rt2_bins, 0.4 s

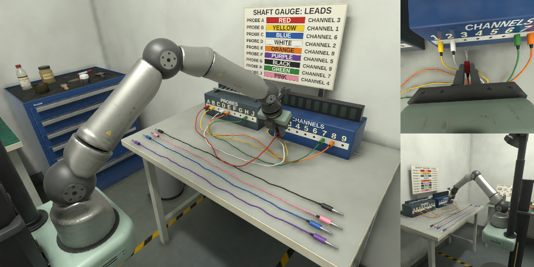R 736 -191 79, 50 0 -87, 0 -100 0, 13. Base. Camera -68 -597 557, 60 64 -47, 70 -71 -7

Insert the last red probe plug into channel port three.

0 146 128 116 128 128 128 254 128 128 128
